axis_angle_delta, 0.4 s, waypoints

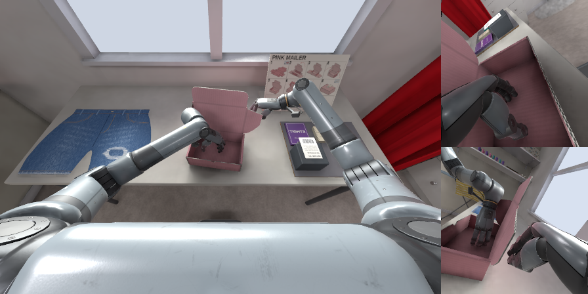R 592 -150 146, -12 41 -90, 37 86 34, 0, tips 17 39 124, 24 53 126, 6 53 125, -13 52 121. L 495 46 35, -5 21 -98, -18 96 22, 63, tips 17 -7 124, 27 -86 125, 6 -86 125, -16 -86 121. Base. Camera 118 0 668, 52 0 -85, 0 -100 0

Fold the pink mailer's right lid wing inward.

right position: -0.2 1.0 0.0; rotation: 0.55 -0.63 -0.55 0.1; thumb: 0.0 0.8 -0.2; index: 0.0 -0.6 -0.2; middle: 0.0 -0.3 -0.1; ring: 0.0 -0.1 0.0
left position: 0.0 0.0 0.0; thumb: 0.0 0.0 0.0; index: 0.0 0.0 0.0; middle: 0.0 0.0 0.0; ring: 0.0 0.0 0.0
base: 0.0 0.0 0.0
